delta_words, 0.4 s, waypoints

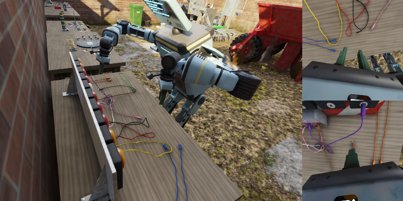R -325 534 1092, -22 96 -18, -66 -1 75, 0. L 92 458 673, -9 100 -1, -6 0 100, 32. Base. Camera 686, 5 57 82, 100 -9 0

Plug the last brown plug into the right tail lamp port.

R left 5 down 19 near 6 tipnear 1 tipleft 1 B500500500
